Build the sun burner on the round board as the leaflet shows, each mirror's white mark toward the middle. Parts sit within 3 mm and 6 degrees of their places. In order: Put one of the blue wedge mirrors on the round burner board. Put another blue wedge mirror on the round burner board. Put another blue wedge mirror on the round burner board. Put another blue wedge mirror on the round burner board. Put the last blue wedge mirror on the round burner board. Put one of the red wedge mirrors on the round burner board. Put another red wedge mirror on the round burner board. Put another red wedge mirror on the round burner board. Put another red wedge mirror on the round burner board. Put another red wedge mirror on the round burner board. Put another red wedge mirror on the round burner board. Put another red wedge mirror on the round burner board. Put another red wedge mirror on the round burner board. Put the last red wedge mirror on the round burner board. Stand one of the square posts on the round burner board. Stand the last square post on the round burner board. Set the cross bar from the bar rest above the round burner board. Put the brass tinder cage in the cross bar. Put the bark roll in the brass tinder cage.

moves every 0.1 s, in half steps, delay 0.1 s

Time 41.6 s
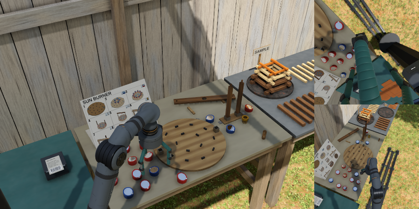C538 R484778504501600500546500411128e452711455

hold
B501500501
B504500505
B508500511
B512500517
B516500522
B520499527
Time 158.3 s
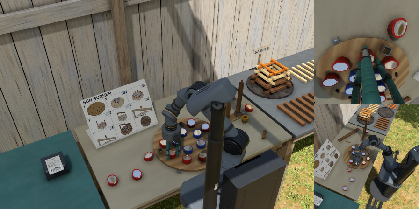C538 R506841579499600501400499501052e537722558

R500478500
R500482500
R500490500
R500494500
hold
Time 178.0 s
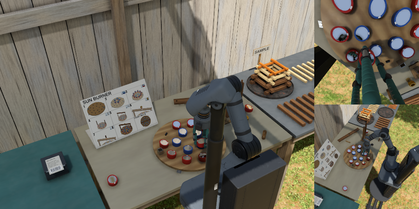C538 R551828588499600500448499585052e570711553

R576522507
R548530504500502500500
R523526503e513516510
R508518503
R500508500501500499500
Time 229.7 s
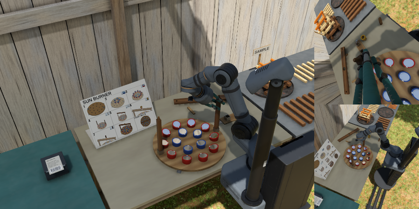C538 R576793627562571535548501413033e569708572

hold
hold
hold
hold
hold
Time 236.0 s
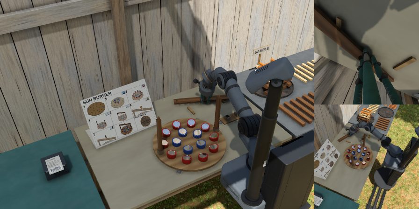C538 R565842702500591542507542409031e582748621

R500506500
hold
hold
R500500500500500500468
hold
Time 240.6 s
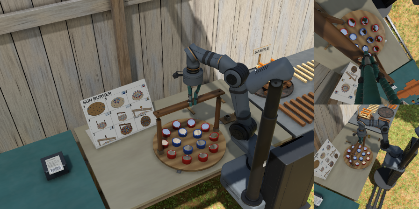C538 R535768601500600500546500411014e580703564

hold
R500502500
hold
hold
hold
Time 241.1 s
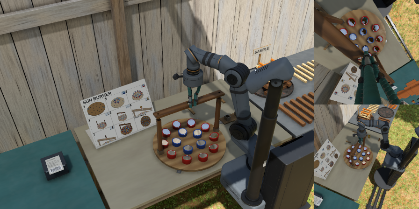C538 R535770600500600500546500411014e580703563

R500500500501500501500
R501502501504500501500
R503502500506500503500
R501502499506500503500
R501504499506500503500
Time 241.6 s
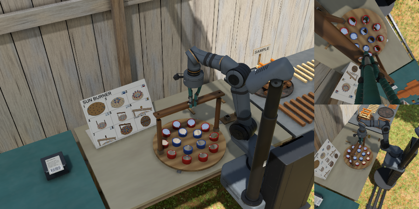C538 R535770601498600503546504411014e582702562

R501504499506500503500
R503504500506498503500
R501506501
R500508500
R500510500
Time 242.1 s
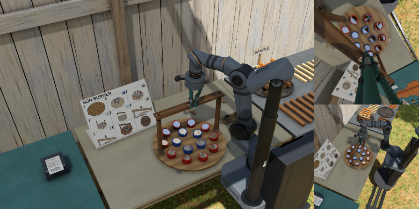C538 R535772601496600507547508412014e584701559

R500508500
R500508500
R500510500
R500510500
R500508500
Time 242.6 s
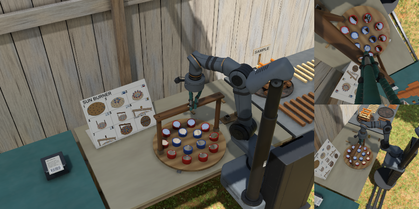C538 R535775601496600507546508412014e584702559

R500508500
R501506499
hold
R500500500
hold
hold
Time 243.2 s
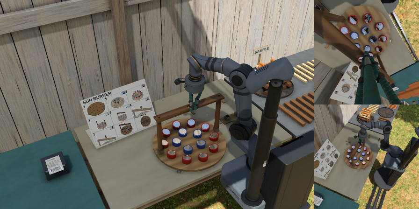C538 R535777601496600507546508412014e584701559

R500500500500500500515
hold
hold
hold
hold
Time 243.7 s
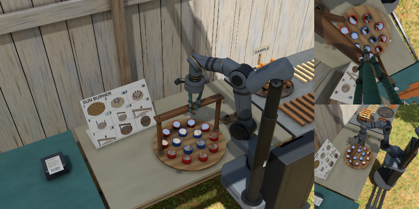C538 R535777601496600507546508412029e584701559

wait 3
R500478500
R501456501
R513450499
R527462496499502499503
R555492497499508499500
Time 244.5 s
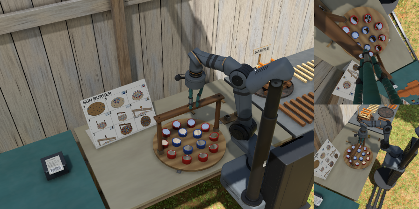C538 R536769600496600507547508412029e585701559

R579524496497514500504
R593544493497516500500
R596550493497516500500
R595552492497516500500
R596554493497516497504e556504474
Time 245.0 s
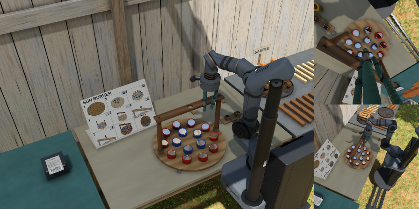C538 R557776599497600506536507407035e599701552

R598554495497516497500
R595552497497514500504
R592554511497514500500
R586554528499516499503
R578554549497516497500
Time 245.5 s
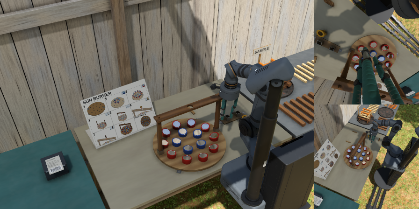C538 R583791599497600504523504403042e612702546

R568550565497516497500
R560548576499516499500
R557548584501516499505
R554546587501516499500
R552546586501514499504
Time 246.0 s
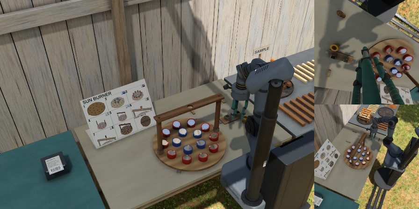C538 R601805617498600501507501400049e611701566

R554546587501514499500
R554546587501514499503
R552546586501518499500
R550546583503520497500
R541544569503512497500
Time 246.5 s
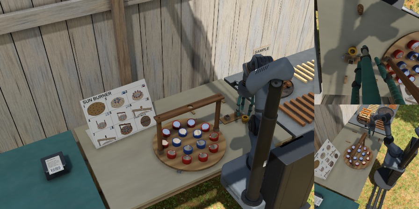C538 R616818639499600499493499400056e616710592

R530540551
R515528530
R503516511
R497506503
R497504500501500499500
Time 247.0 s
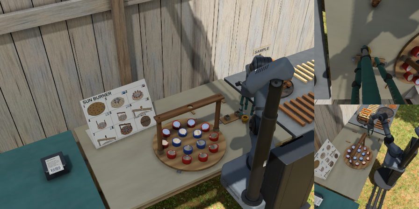C538 R623827651500600499487499401056e620718604

hold
hold
hold
R500512500
R501528501
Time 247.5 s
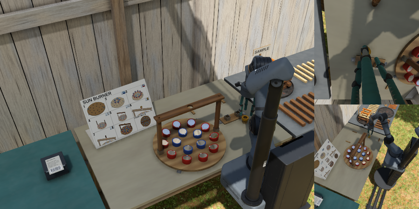C538 R622827651500600500487500401056e619718604

R501538501
R501540501501500501500
R500534500
R501524499
R500512500
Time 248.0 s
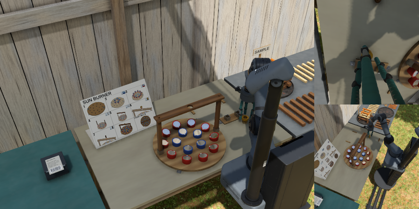C538 R623836651500600500487500401056e620722609

R499504499
hold
R500500500500500500479
hold
hold
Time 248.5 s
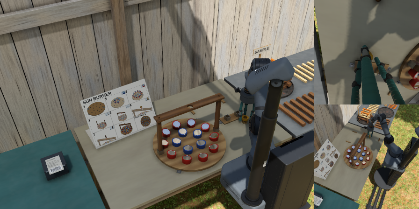C538 R623838650500600500487500401056e620722609

hold
hold
hold
hold
R500500500500500500495
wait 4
R500478500
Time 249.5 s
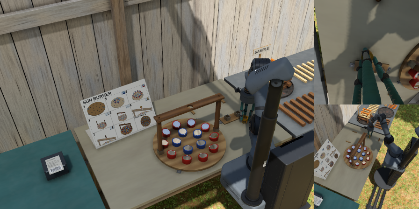C538 R623838651500600500487500401039e620722609

R497452500
R489424494
R478408488500498500500
R464402482499492499500
R454406478497488500500e480464447
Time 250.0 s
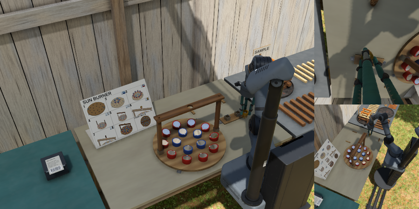C538 R620823650500600501488501401039e618715601

R448410475497486500500e481468449
R447410474499488501500
R445410472499488501500
R444408474499488501500
R444408474497488500500
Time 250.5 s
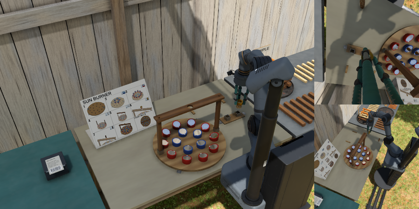C538 R607798643500600501499501400039e612706586

R447410474499488499500
R444410474499488499500
R444410474499488501500
R444410474499490501500
R445410472497488500500
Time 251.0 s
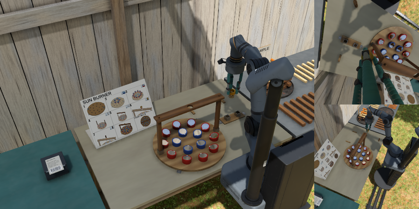C538 R594776636500600501509501400039e606703578

R441414471499488499500
R431424469499486499500
R420446463497486500500
R409472457499488501500
R405498453500488500500
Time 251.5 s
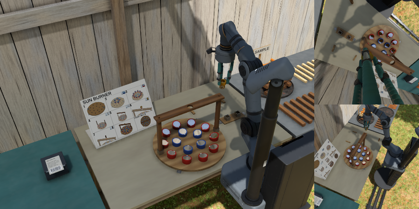C538 R575752627500600501521501402039e597704578

R403514452500488500500
R403524452499488501500
R405526453499488501500
R407526453500486500500e461504485
R412526455501486501500
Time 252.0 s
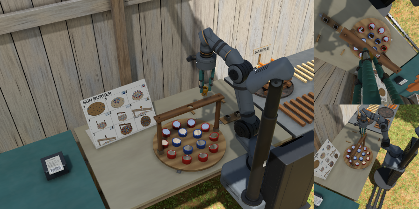C538 R550756614500600500532500405039e584704572

R426526463500490503500
R442524472
R471518487
R493514496
R503508500
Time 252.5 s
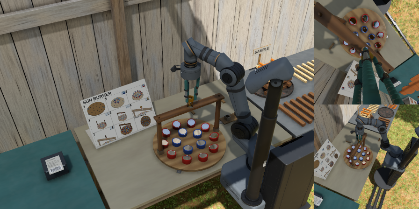C538 R532763605500600501539501408039e576705569

R501504501
hold
hold
R501500499
hold
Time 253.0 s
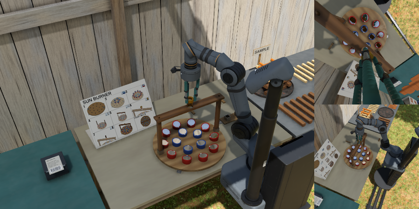C538 R532764605499600500539501408039e577705569

hold
hold
R501500501
R503504503
R501506504
R501506504
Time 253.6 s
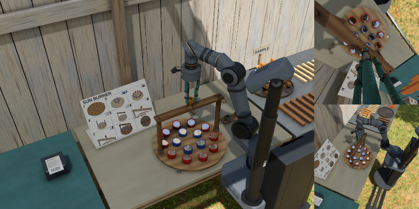C538 R532765605499600500539501408039e577705569

R501506504
R503506503
R501506501
R501508501
R500510500
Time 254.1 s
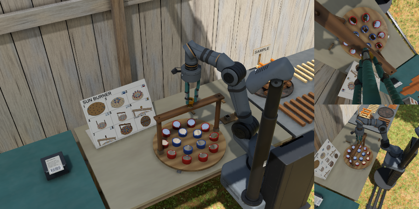C538 R533767606499600500539501408039e577705569

R500510500
R500510500
R500510500
R500510500
R500510500
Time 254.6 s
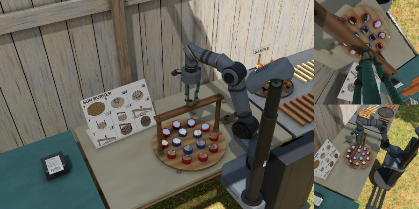C538 R533770606499600500539501408039e578704569

R500508500
R501510499
R501510501
R500510500
R500510500
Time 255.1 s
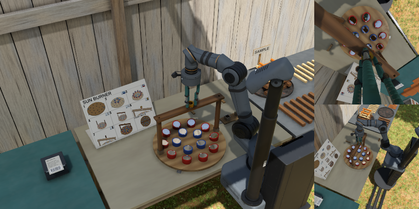C538 R533773607499600500539501408039e578704569

R500510500
R500506500
hold
hold
R501500499501500499517
hold
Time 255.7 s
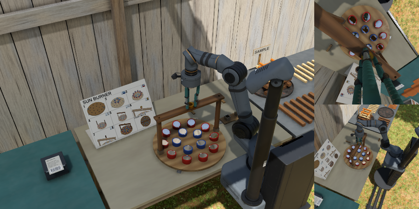C538 R533775606499600500539501408039e579704569

R500500500500500500500
hold
hold
hold
hold
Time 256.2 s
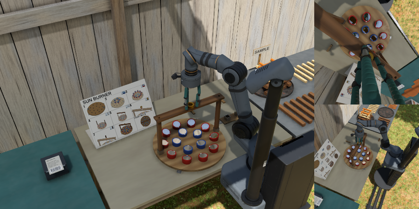C538 R533775606500600501538501408056e578704569

hold
R500478500
R501458499
R513450499
R530456502500502500497
R561478505500508500500
